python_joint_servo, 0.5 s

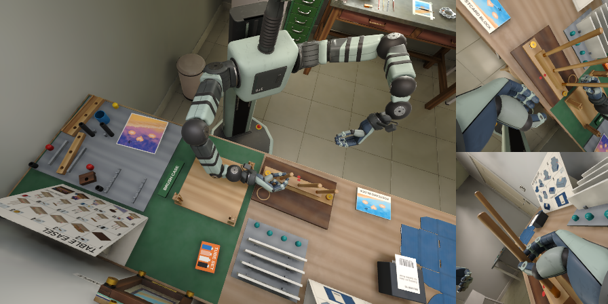R joints 108 34 11 101 -71 3 20, 524 -87 152, -4 98 18, 98 8 -20, 8, tips 14 28 105, 20 49 105, 6 49 105, -9 36 47. L joints 129 50 64 95 55 -52 33, 474 140 244, -32 -91 -28, -39 -14 91, 20, tips 12 -23 105, 18 -55 105, 4 -55 105, -10 -56 102. Torso joints 650. Base. Camera 687 -414 962, -38 17 -91, 34 94 3
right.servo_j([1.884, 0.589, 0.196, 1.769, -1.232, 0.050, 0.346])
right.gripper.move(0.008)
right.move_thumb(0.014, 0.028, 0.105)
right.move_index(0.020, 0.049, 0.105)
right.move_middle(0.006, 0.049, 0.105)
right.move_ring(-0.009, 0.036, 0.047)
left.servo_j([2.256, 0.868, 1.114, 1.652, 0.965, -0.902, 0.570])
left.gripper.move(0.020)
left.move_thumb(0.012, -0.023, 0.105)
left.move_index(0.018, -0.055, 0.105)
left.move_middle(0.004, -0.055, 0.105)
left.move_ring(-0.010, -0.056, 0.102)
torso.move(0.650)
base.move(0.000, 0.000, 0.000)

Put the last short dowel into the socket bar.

right.servo_j([1.872, 0.589, 0.198, 1.764, -1.233, 0.049, 0.349])
right.gripper.move(0.000)
right.move_thumb(0.015, 0.053, 0.095)
right.move_index(0.018, 0.038, 0.101)
right.move_middle(0.005, 0.036, 0.099)
right.move_ring(-0.009, 0.037, 0.047)
left.servo_j([2.256, 0.868, 1.113, 1.650, 0.965, -0.903, 0.570])
left.gripper.move(0.019)
left.move_index(0.018, -0.056, 0.105)
left.move_middle(0.003, -0.055, 0.105)
